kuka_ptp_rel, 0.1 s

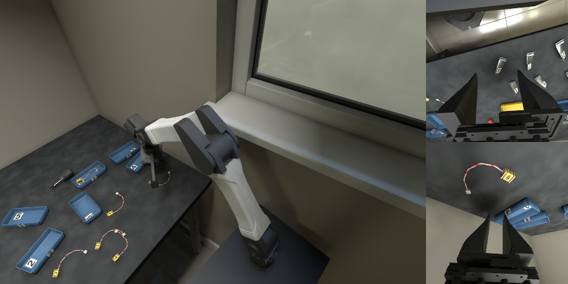R joints 5 35 88 28 104 37, 560 -275 862, 49 -21 -85, 56 82 12, 24. L joints -8 -3 118 64 89 -7, 271 332 929, 2 -1 -100, -2 100 -1, 75. Camera 12 -58 1510, 51 -51 -70, -71 -71 0

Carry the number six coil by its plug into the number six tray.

R: PTP_REL {A1 -0.63, A2 -0.64, A3 1.78, A4 -0.35, A5 0.16, A6 -2.52}
